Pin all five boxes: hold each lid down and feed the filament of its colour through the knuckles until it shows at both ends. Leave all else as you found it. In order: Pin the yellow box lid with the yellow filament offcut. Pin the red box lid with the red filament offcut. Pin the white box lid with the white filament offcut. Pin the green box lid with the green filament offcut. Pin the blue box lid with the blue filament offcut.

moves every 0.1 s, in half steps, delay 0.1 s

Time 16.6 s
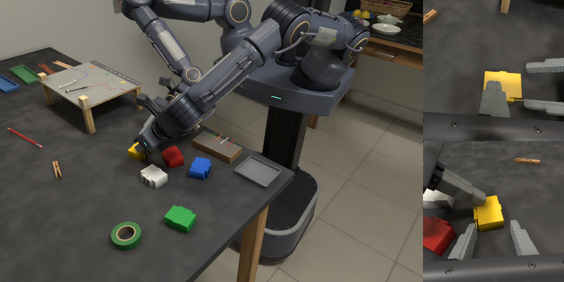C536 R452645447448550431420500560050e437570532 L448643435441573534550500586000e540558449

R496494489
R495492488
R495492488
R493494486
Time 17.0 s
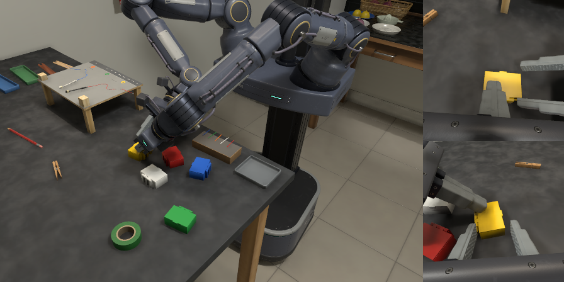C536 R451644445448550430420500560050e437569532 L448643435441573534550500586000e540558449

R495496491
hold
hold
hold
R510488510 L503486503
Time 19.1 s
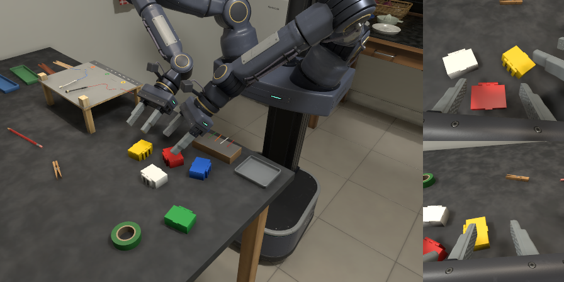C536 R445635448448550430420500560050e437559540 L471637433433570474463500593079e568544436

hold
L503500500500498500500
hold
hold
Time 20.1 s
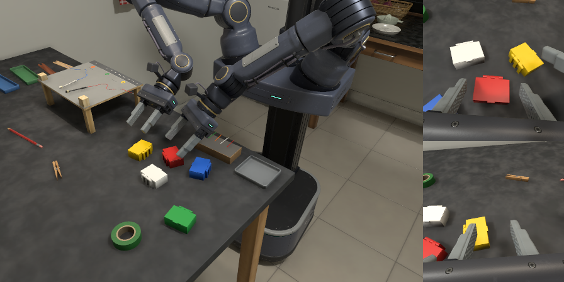C536 R445635448448550430420500560050e437560540 L473640433435570469457500590079e568548434

L491530495
L493526496
L497516497
hold
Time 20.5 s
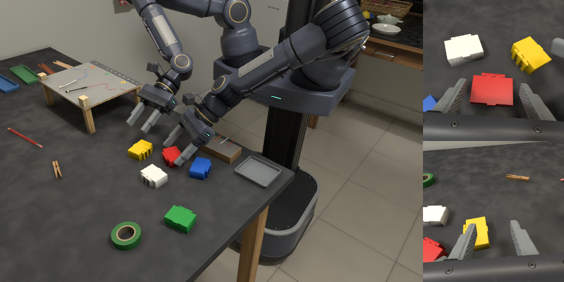C536 R445635448448550430420500560050e437559540 L471646432435570469456500590079e566554432

L502498501500502500500
L502498501500502500477
L502498501
hold
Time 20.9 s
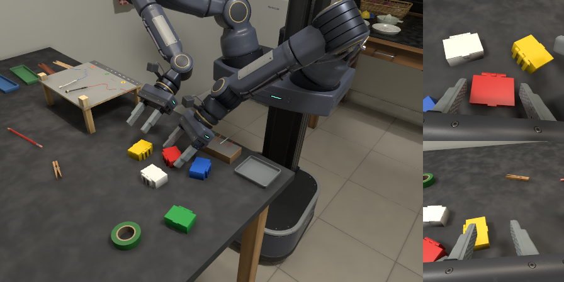C536 R445635448448550430420500560050e437559540 L470647432435570470457500590079e566555432

hold
hold
hold
hold
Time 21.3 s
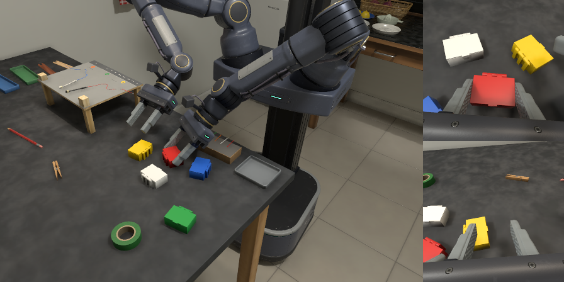C536 R445635448448550430420500560050e437560540 L470647432435570470457500590060e566555432

hold
L502492501500512500495
L502486501500526500500
L506486502500534500500
L508490506500536500500
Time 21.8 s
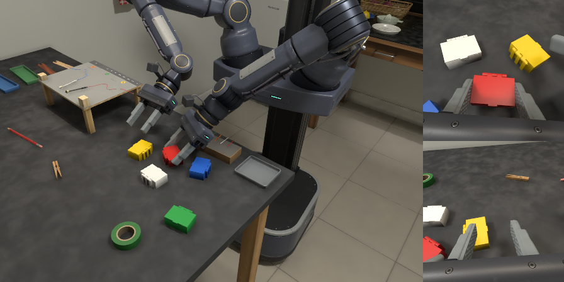C536 R445635448448550430420500560050e437560540 L470646432433570475465500594060e567553432

L509496508500534500500
L511502506500530500500
L507508504500520500500
L503510503500510500515
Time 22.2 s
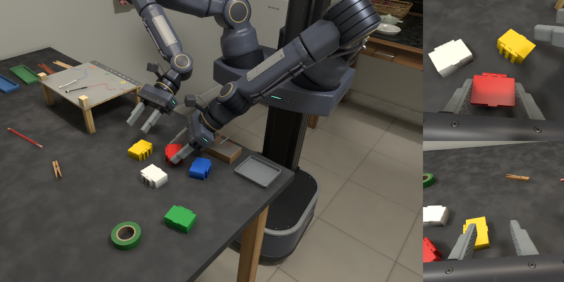C536 R445635448448550430420500560050e437560540 L472645433429570491488500599060e571551432

L500508503
hold
hold
hold
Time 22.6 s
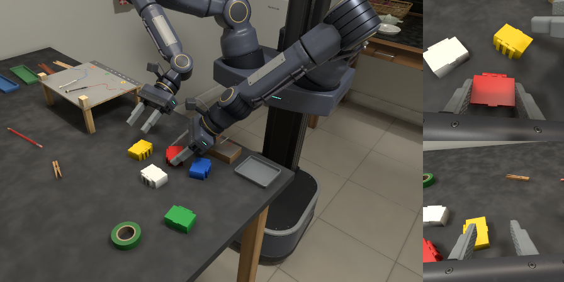C536 R445635448448550430420500560050e437560540 L472647433429570495492500600060e571552431

hold
hold
hold
hold
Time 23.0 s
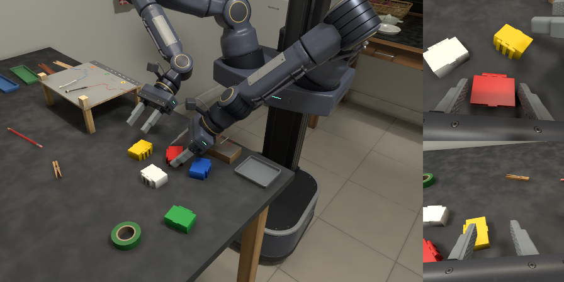C536 R445635448448550430420500560050e437560540 L472647433429570494492500600075e571552431

hold
R522492526501498498460 L507478501
R549488551 L512460502500500500460
R572486560504498498500 L514454501499500502460
R589492550504498498500 L511464499500500503460
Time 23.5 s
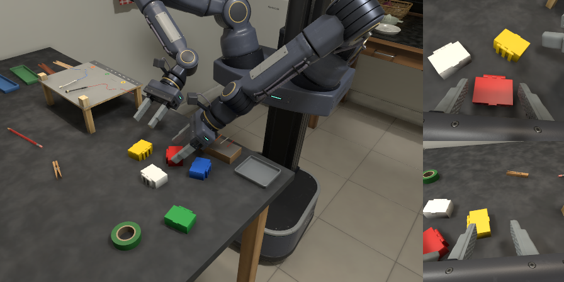C536 R451633455450551430419500559050e437558542 L473642433429570494492500600075e572548432

R597496533504498498500 L509476486500500513500
R606500523 L506482477498500524460
R611502514504498498500 L508490478498500522460
R612504509504498498500 L503492490500500510467
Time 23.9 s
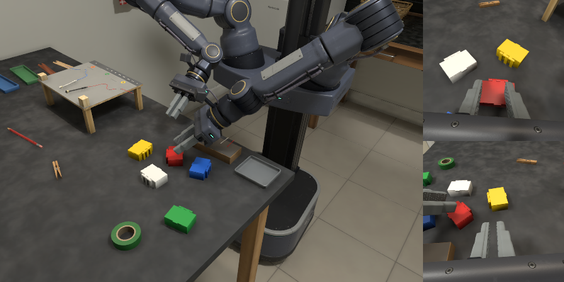C536 R471633461451553431418500558009e439559533 L475637430422562494492500600026e581552428

R609504510504498498500
R610504508503498497500
R610504508503498497500
R610504508504498498500e592516395
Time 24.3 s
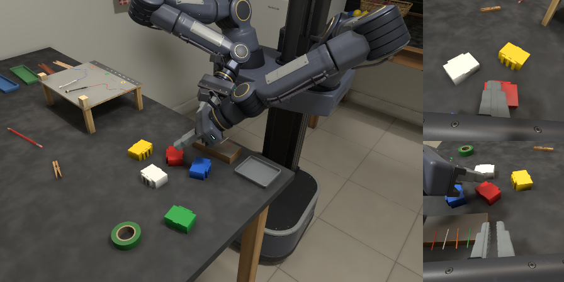C536 R493634463454556431417500556009e448567512 L475637429421560494492500600000e585556426

R607506505e617476397
R602508499503498500500e627460413
R589520477503498497500e601482438
R558532457503498497500
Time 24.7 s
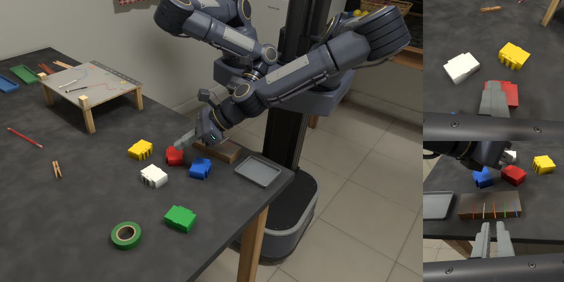C536 R515635463455558432416500555009e471566491 L475637429420560494492500600000e585556426

R519536448504498498500
R490528453504498498500
R483514470503498497500
R492504491
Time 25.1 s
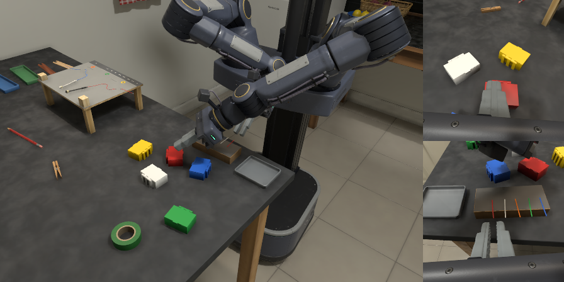C536 R518642452456560433416499554009e477568487 L475637429420560494492500600000e585556426

hold
hold
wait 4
R497500503
hold
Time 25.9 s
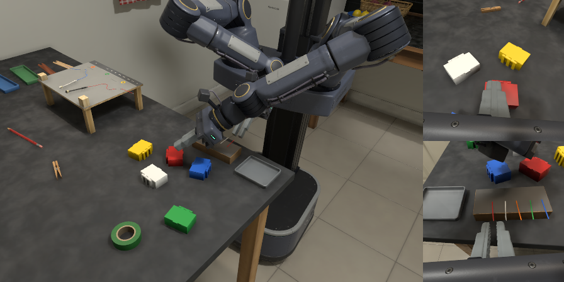C536 R518642452457561433416500554009e475568488 L475637429420560494492500600000e585556426

hold
hold
R500506500
R498512496
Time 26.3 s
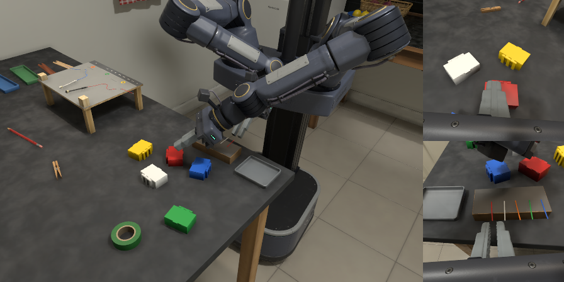C536 R517643452457561433416500554009e475568488 L475637429420560494492500600000e585556426

R496512492
R495508491500498500500
R494506492
R492502494
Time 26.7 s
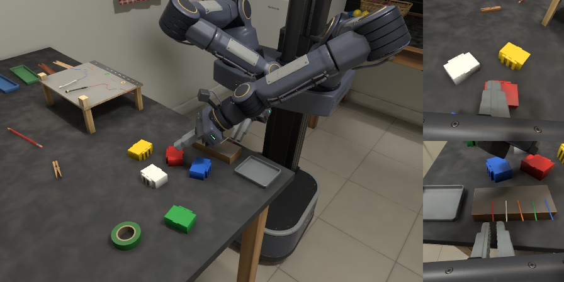C536 R516645450458561433415500553009e475569488 L475637429420560494492500600000e585556426

R495500496
hold
hold
R502498501500500500491
hold
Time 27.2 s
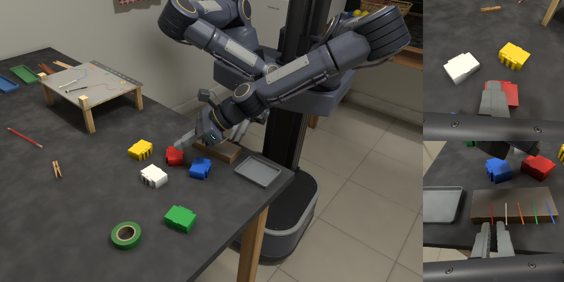C536 R516646449458561433415500553009e474569488 L475637429420560494492500600000e585556426

hold
hold
hold
hold
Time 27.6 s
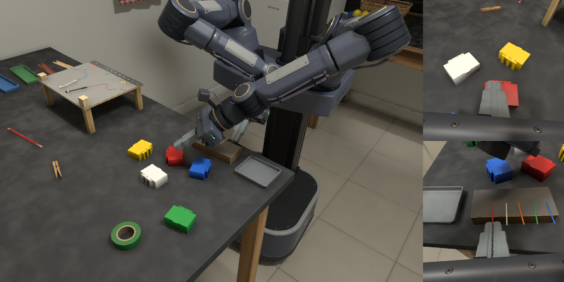C536 R516645449458561433415500553000e474569488 L475637429420560494492500600000e585556426

R497476503 L532494505499500494500
R486456504498498499500 L556490507500500487500
R456448506498486499500 L549492507500500484500
R423456509500474500500 L517500504501500483500
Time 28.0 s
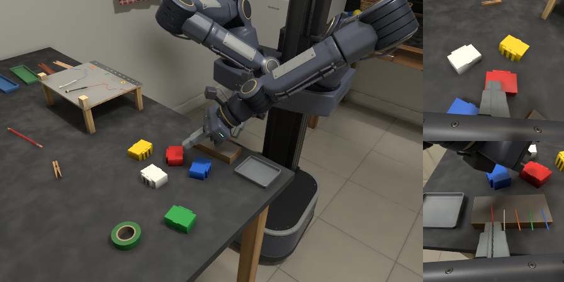C536 R514640449459561432414500552000e472566490 L482636430424565494492500600000e587550427

R399474510500468500500 L472512500501500483500
R392488512500466500500 L439518496501500486500
R392498512500464500500 L430524497500500490500
R395502511500464500500 L443524497
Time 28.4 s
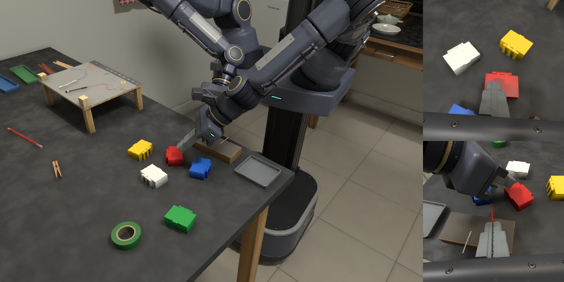C536 R493635451475561424405500531000e453553513 L475639429431572495493500600000e573540437

R397508511501464498500 L468522497
R400518508501464498500 L488520498
R418538502502464501500
R444554493500466500500 L502504501
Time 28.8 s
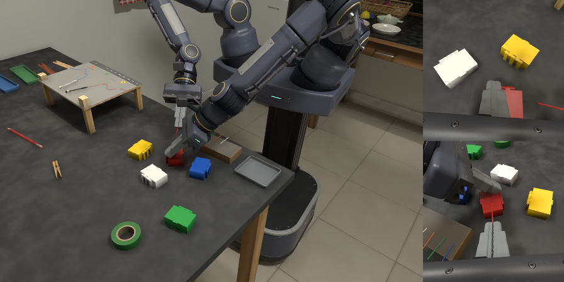C536 R472638453495561421400500507000e441548542 L469643429432573495492500600000e562543440

R473546483501478498500
R490530481
R504510485
hold
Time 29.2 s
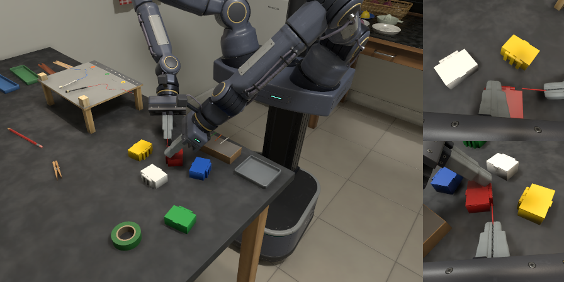C536 R467647450506562422400500493000e436557548 L469643429432573494492500600000e562543440

R501498498
hold
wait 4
R504498498
hold
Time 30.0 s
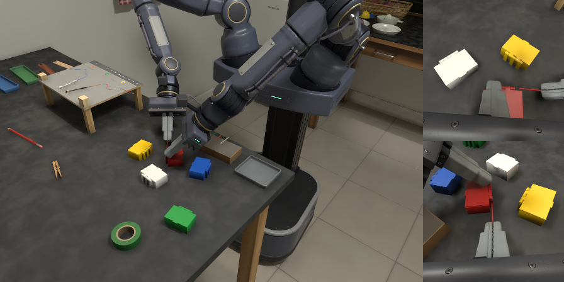C536 R467647449505562422400500494000e436558547 L469643429432573494492500600000e562543440

R503498500
hold
hold
R503498497499498502500
R501498493499494502500
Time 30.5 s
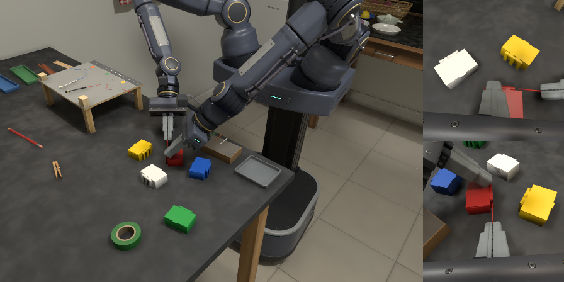C536 R467647449505562422400500494000e436558546 L469643429432573494492500600000e562543440

R500498490
R501498493
R504498493
R504498493
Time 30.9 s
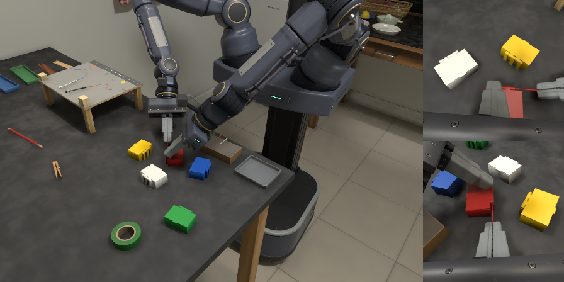C536 R467647447507561421400500491000e436558546 L469643429432573494492500600000e562543440

R502498494
hold
hold
hold
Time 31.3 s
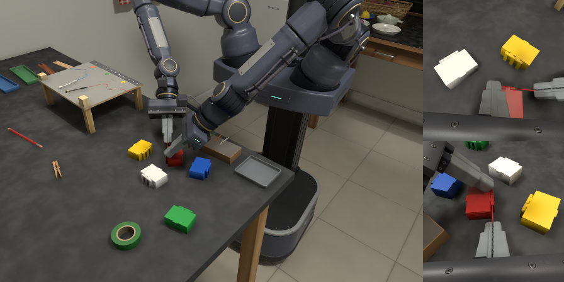C536 R467647446507561421400500491000e436558544 L469643429432573494492500600000e562543440

R501500496
R500500490497502500500
R502500488
R502498488
R502498488
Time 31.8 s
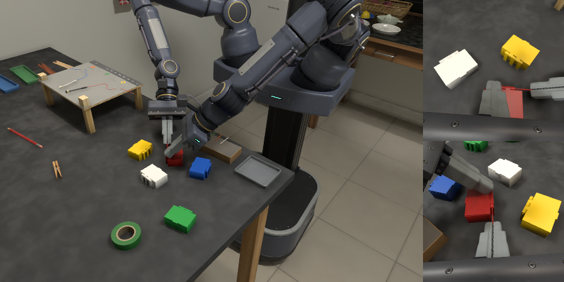C536 R467647445506561421400500492000e436560544 L469643429432573494492500600000e562543440

R503498490
R503498490
R502498491
hold
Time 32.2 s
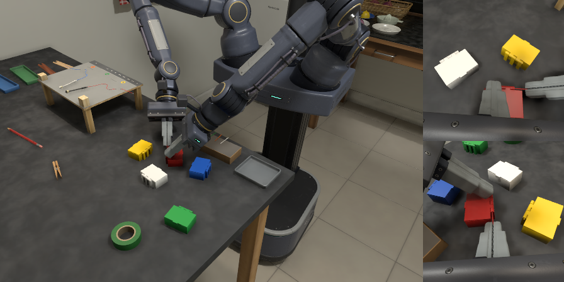C536 R467647442506561421400500492000e437560541 L469643429432573494492500600000e563543439

hold
hold
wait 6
R500500503
R499500502500498500500
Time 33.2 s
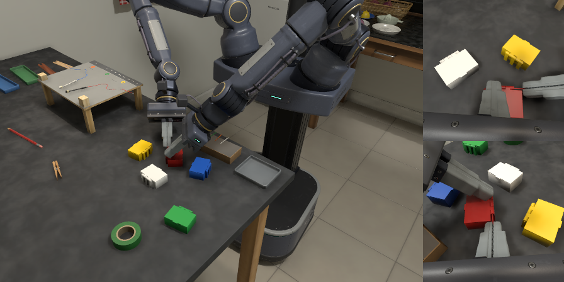C536 R467647442506560421400500492000e437560541 L469643429432573494492500600000e563543439

hold
R500500497
hold
R501500498
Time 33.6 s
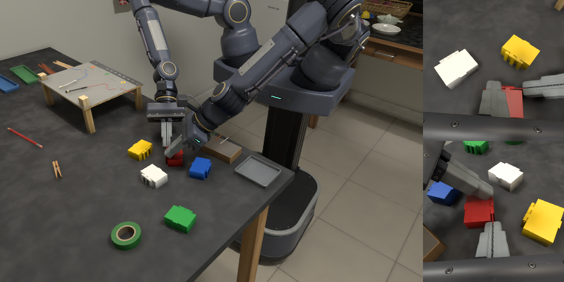C536 R467647442507560421400500491000e437560541 L469643429432573494492500600000e562543439

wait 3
R501500498500500500540
R501500498500500500540
R502500501500500500540
R502500501500500500540
R503498500500500500540
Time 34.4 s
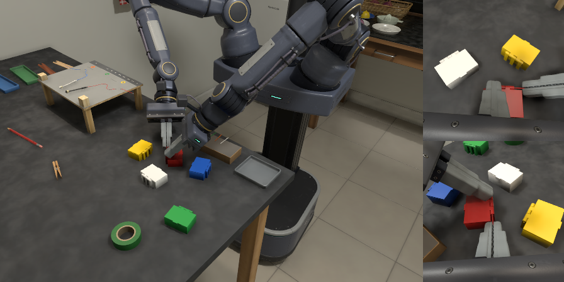C536 R467647441507560421400500491007e437560541 L469643429432573494492500600000e562543440

R503498500500500500528
hold
hold
R513496506497498500500
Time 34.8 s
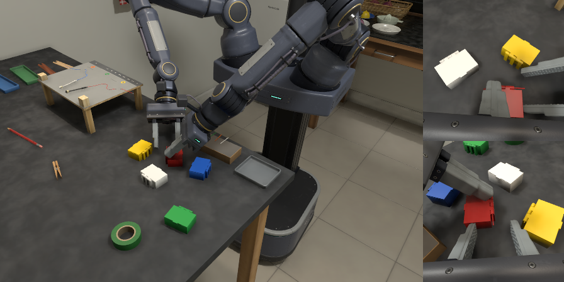C536 R467647441508560421400500491050e437560541 L469643429432573494492500600000e563543440

R538490516490492500500
R544488518484486497500
R528492510481484498500
R507496498486488499500
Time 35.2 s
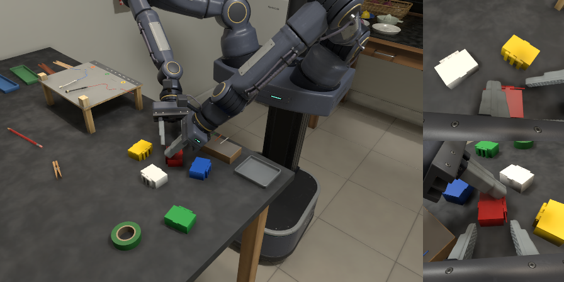C536 R473646444512555418401500486050e434566546 L469643429432573494492500600000e563543439

R500496490
R501492486
R504492485
R505494488
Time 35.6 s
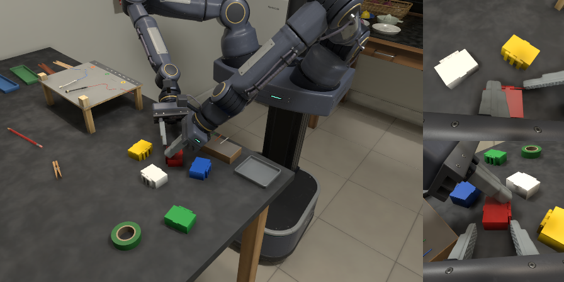C536 R473645442517550415402500480050e432572550 L469643429432573494492500600000e563543440

R503494487
R504494485
R504494485
R503496490
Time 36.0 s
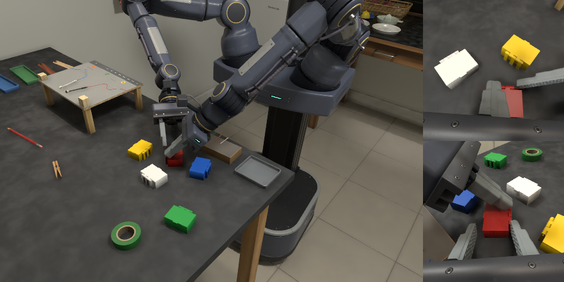C536 R474644439517550415402500480050e433571547 L469643429432573494492500600000e563543440

R502498494
hold
hold
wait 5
R503500500
